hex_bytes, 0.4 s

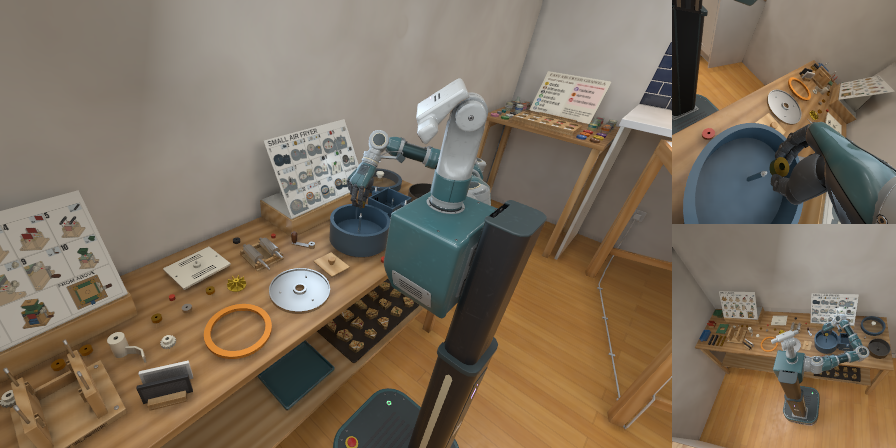R 122 640 1105, -1 100 0, -57 0 -82, 20, tips 15 28 124, 24 63 126, 6 63 125, -10 43 56, -22 42 51. Base. Camera 815, 3 55 83, 100 -5 0

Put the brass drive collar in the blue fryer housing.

8237E69857CF80C7FEF33800800800800800800800800800800800800800800800800800800
